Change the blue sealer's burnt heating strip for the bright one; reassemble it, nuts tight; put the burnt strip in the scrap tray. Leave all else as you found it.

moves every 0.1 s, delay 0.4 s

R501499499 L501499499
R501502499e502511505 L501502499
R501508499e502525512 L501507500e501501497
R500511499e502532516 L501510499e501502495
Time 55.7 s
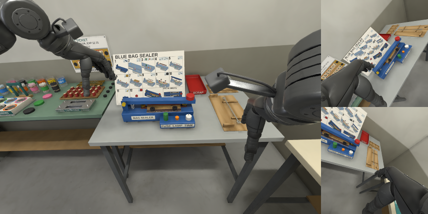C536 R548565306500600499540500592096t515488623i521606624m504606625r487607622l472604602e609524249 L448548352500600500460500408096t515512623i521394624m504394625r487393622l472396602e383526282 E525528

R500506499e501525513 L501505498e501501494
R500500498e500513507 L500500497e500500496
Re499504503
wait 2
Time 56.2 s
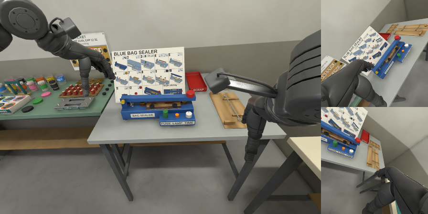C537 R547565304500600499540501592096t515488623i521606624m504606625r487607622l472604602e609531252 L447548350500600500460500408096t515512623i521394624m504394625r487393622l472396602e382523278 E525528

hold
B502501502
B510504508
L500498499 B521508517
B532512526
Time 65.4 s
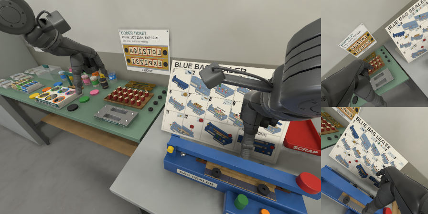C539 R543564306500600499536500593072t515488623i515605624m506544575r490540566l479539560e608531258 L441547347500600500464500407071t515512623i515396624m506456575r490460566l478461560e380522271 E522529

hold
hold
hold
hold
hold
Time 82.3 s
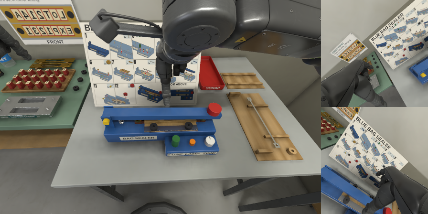C550 R504559318501600500492500600072t515488623i515605624m506544575r490540566l479539560e584527303 L425543309500600500505500400071t515512623i515396624m506456575r490460566l478461560e371530241 E496540

R555506504500528501500t500510500i500489500e529476471 L538499501499500508500t500488500
R556506505500528500500t500511500i500488500e527476469 L543500503499500508500t500488500i500506499
R555505505500528500500t500512500i500488500e523477468 L547499503500500508500t499500500i500499500
R554505503500528500500t500511500i500489500e521486473 L550499502500500508500t501485499i501517499m500500498r500500499l501499499
R556506503500529499500t500510500i500495500e522500481 L552501502500500508500t500499500i500501500m500501500r500500501l501500500
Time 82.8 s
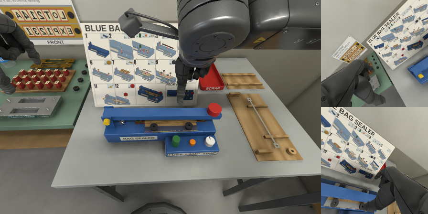C550 R519562320500600499527500596052t515499625i515588625m506544575r490540566l479539560e592517296 L434543309490600500505501400053t515501624i515409627m506456575r490460566l478461560e376524248 E496540

R555506504500528499500t500509500i500496500e522509486 L552503503500500507500t500498499i499502499e551469526
R555507505500528499500t500501500e521507485 L551507503500500508500t499503500i499497500m500500501r500500501e554469520
R555506504500528500500t501513498i502482496m500500498r500500498l500500499e518503483 L549509502500500508500e556475519
R555505503500529500500t500501500i500499500m500500499r500500499l501500500e518506484 L549512501500500507500t500499500e558485521
R553505503500528499500t500506499i500496499l501500500e517511488 L548514502500500507500e559486515
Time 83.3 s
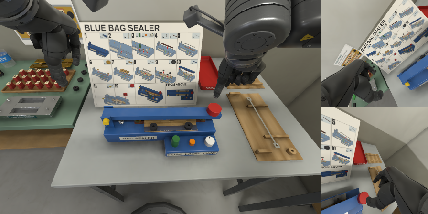C550 R551565323500600500575501566026t515517625i515572626m506544575r490540566l479539560e608510280 L460544311474597499505500400035t515487625i516419626m506457574r490460566l479461559e400505269 E496540

R551506504500528499500t499499501i498508502m500500501r500500501l500500501e515514491 L547517502500500507500e561487509
R548505504500528499500e512512493 L546518502500500507500e561493508
R539504503500528499500 L545520502500500507500e560504512
R527502501500526499500i500502500 L543520503500500508500e556519519
R513500500500517499500 L541523502500500508500e553528520
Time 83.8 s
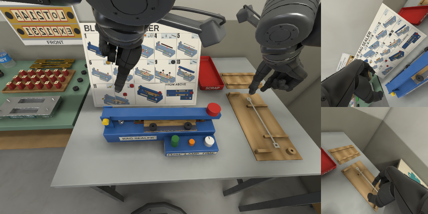C550 R579569326499600500598501522015t516524624i516565625m506544573r490540566l479539559e617515272 L485550314461592498506500400037t515489624i515418626m506456575r490460567l479461560e431495277 E496540

L536525501500500507500e548527514
L526524500500501506500e536524510
L516523499500501505500e525526511
L506521499500500503500e512525512
L501516500e506518509
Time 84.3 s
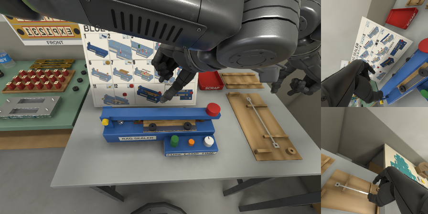C550 R594571328499600500598501482018t515524625i515569626m506544574r490540566l479539560e618517272 L505560315449586496506500400037t515489624i515418626m506456575r490460567l479461560e454501284 E496540

L499509499
L499503498
hold
hold
hold
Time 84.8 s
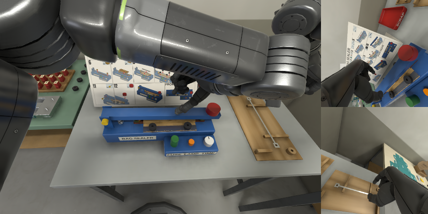C550 R594571328500600500598500481018t515524625i515570626m506544574r490540566l479539560e618517272 L513572316443582496506499400037t515489624i515418626m506456575r490460567l479461560e465514290 E496540

hold
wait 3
R499497498 L497499499
R498497498
hold
hold
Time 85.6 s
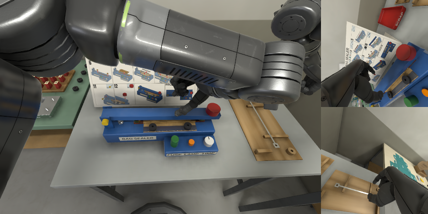C550 R594571328500600500598500481018t515524625i515570626m506544574r490540566l479539560e618517272 L514573316443582496506500400037t515489624i515418626m506456575r490460567l479461560e465514290 E496540

hold
L497508499
L494517499
L492522499e495516509
L492522499e494521511
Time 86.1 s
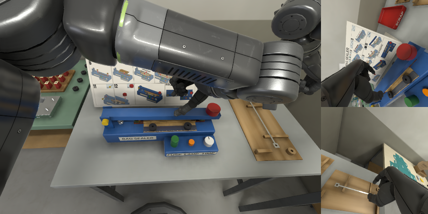C550 R594571327500600500598500481018t515524625i515570626m506544574r490540566l479539560e618517272 L513573316443582496506500400037t515489624i515418626m506456575r490460567l479461560e465514290 E496540

L493520499e497521510
L495516499e498520508
L497508498e498512505
hold
hold
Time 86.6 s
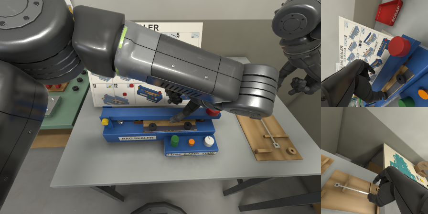C550 R594570327500600500598500481018t515524625i515570626m506544574r490540566l479539560e618517272 L510583316443582496506499400037t515489624i515418626m506456575r490460567l479461560e463522294 E496540

hold
Lt500498500i500502500
Lt500495500i500504500
Li500504500
Lt500496500i500505500
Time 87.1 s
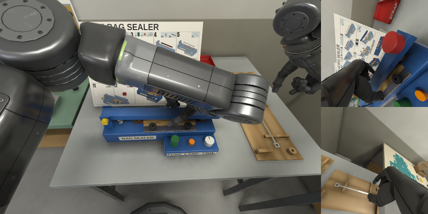C550 R594570327500600500598500481018t515524625i515570626m506544574r490540566l479539560e618517272 L509585315443582496506500400037t515489624i515418626m506456575r490460567l479461560e462524295 E496540

Lt500496500i500505500
Li500506500
Lt500496500i500506500
Lt500496500i500506500
Lt500496500i500506500
Lt500496500i500506500
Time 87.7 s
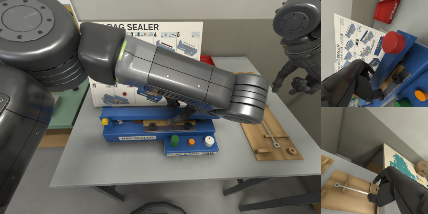C550 R594570327500600500598500481018t515524625i515570626m506544574r490540566l479539560e618517272 L509585315443582496506500400027t515482624i515424626m506456575r490460567l479461560e462524295 E496540

Lt500496500i500507500
Lt500496500i500502499
Lt500498500i500505499r500500499
Lt500492498i501510497m500500498r500500498l500499498
Lt501487497i502516496m500500497r500500497l500500497
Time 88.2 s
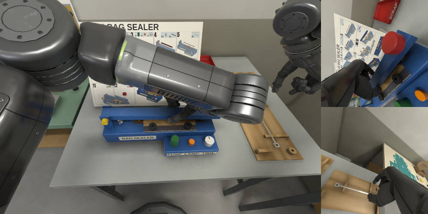C550 R594570327500600500598500481018t515524625i515570626m506544574r490540566l479539560e618517272 L509585315443582496506500400018t515477624i515432626m506456575r490460567l479461560e462524295 E496540

Lt501486496i502516495m500500497r500500497
Lt501485496i502516495m500500497r500500497l501500497
Lm500500497r500500497
L499499499500501500500m500500497r500500497l501499498
Lm500500497r500500497l500500498
hold
Lm500500497r500499497l500500498
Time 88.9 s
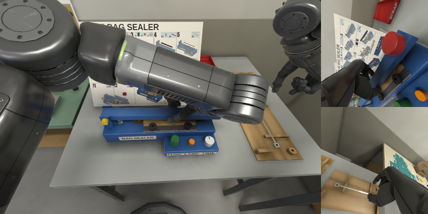C550 R594570327500600500598500481018t515524625i515570626m506544574r490540566l479539560e618516272 L509585315443582496506500400016t515476624i515434625m506456570r490460562l479461556e462524295 E496540

hold
Lm500500497l500499498
Lm500500497r499499499
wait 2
L499491499501499496500m500499499r500499499l500499499
L498482499501499492500
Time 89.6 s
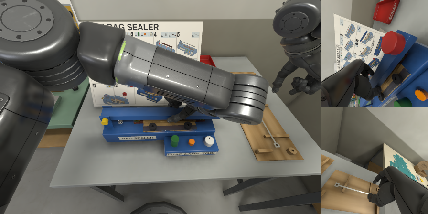C550 R594570327500600500598500481018t515524625i515570626m506544574r490540566l479539560e618516272 L509585315443582497505499400016t515476624i515434625m506456565r491459557l479460552e462524295 E496540

R499498499 L496473499501500488500
L493468498501500485500
L490463498501500483500e463476493
L487461499500500482500e460467486
L484461498501500481500e456469483
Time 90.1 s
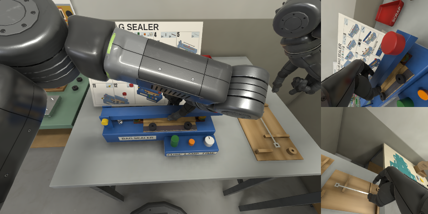C551 R594570327500600500598500481018t515524625i515570626m506544574r490540566l479539560e618516271 L509580315451587497506500400016t515476624i515434625m506455562r490458556l478459551e456522295 E496540

L482465498500500481500e453483486
L479465498500500481500
L476467499501500481500
L473469498501500481500
L471471498500500482500
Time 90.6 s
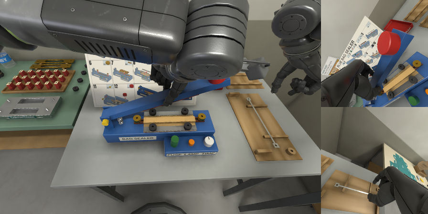C550 R594571327500600500598500481018t515524625i515570626m506544574r490540566l479539560e618517272 L504562315482598499505500400016t515476624i515434625m506455562r490458556l478459551e434510290 E496540

L469473497500500482500
L468476497501500481500
L466479497501500481500
R497499498 L464482498501500481500
R486500496 L463484498500500481500
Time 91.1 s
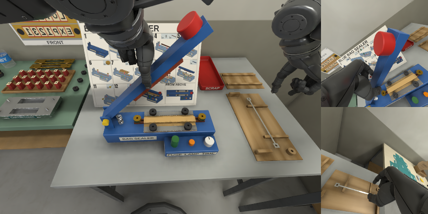C550 R594571327500600500598500481018t515524625i515570626m506544574r490540566l479539560e619517272 L493549315512599501505500400016t515476624i515434625m506455562r490458556l478459551e413513284 E496540

R471502492 L462487498500500482500
R456504489 L460490497500500482500
R447505486 L460493497501500481500
R442505485e467481521 L460497497501500481500
R442505485e458474519 L461500498501500481500
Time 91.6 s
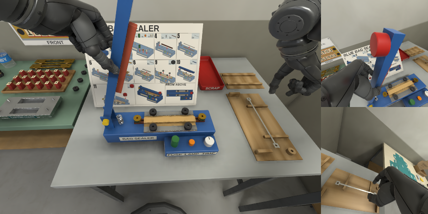C550 R590571327500600500598500481018t515524625i515570626m506544574r490540566l479539560e618517273 L476539314545589502505500400016t515476624i515434625m506455562r490458556l478459551e387526270 E496540

R442505485e455478520 L461503498500500481500
R442505485e455486521 L462506497500500481500
R442505485e454491521 L463509497500500482500
R443506486e451493519 L465512498501500482500
R444507486 L466515498501500481500
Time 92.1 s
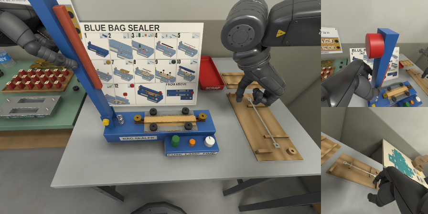C550 R560574319501600500598499481018t515524625i515570626m506544574r490540566l479539560e599506284 L455537313574567504505500400016t515476624i515434625m506455562r490458556l478459551e368545241 E496540

R447509486 L467517498501500481500
R461513489 L470518498501500482500
R478517494 L475518498501500484500
R492515498 L481516498500500487500
R499510499 L487512498500500490500e500503491
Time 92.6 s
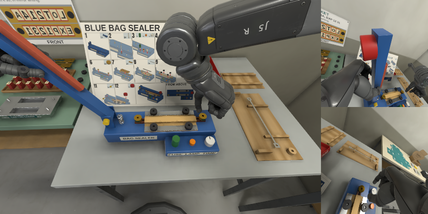C550 R530578311501600500598499481018t515524625i515570626m506544574r490540566l479539560e573503294 L437544312592538505505500400016t514476624i515435625m506455562r490458556l478459551e366550216 E496540

L493506499e499505495
R501500499501500500500 L499500499501500498500
R501499499
hold
hold
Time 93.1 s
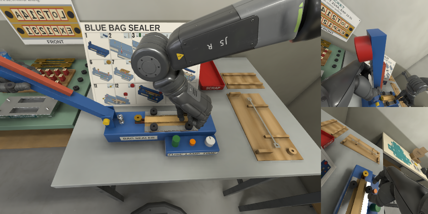C550 R524585309500600500598500481018t515524625i515570626m506544574r490540566l479539560e567506297 L428551311598518506506499400016t514476624i515435625m506455562r490458556l478459551e366550208 E496540

L501498499
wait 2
Lt503485497i502515496r500499499
hold
R503500499 L502498499
hold
L503498498
L502498498
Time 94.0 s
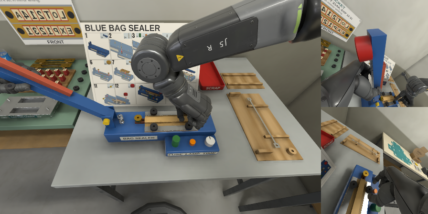C550 R524585309500600501598500481018t515524625i515570626m506544574r490540566l479539560e567506297 L428551311598517506506500400016t514476624i515434625m506455562r490457556l478459551e366551208 E496540

hold
R501499499500504500500
R502499499500522501500
R503499498499542501500e504504502
R503499499499552501500
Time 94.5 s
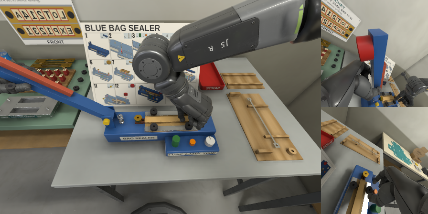C550 R525585309500600501598500481018t515524625i515570626m506544574r490540566l479539560e568507297 L428551311598517506506500400016t514476624i515434626m506455562r490457555l478459551e366551208 E496540

R502499499500554500500
R501499499500554500500e518503498 Lt504485496
R501499499500555500500
R501498499500555501500e534508495
R502499499500555501500e545516494
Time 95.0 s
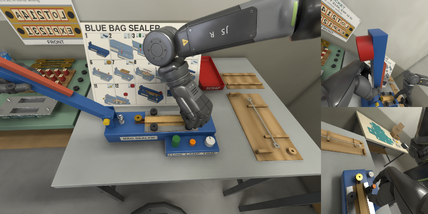C550 R525585309500600500564500423018t515524625i515570626m506544574r490540566l479539560e571509298 L428551311598517506506500400016t514476624i515434626m506455562r490457555l478459551e366551208 E496540

R502499499500554501500
R502499499500554500500e546511483
R501498498500554500500e547513479
R501499498500554501500e545512475
R501499499500554501500e541508471
